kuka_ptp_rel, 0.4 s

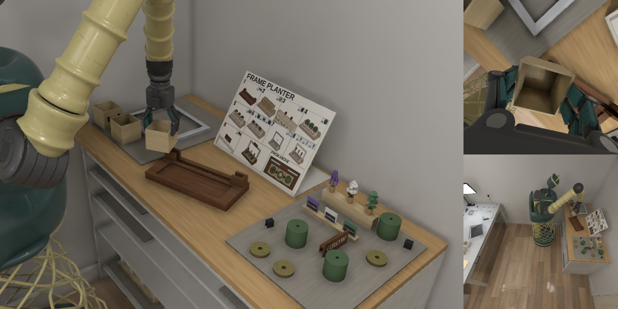R joints 147 4 36 123 -37 -37 24, 549 23 150, 0 1 -100, 59 -80 -1, 81. Torso joints 630. Base. Camera -157 -1192 915, 55 65 -53, 78 -62 4

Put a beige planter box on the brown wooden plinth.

PTP_REL {A1 -1.95, A2 13.12, A3 -2.42, A4 2.59, A5 -12.23, A6 -5.28, A7 -27.87}
GRIP(70.9)
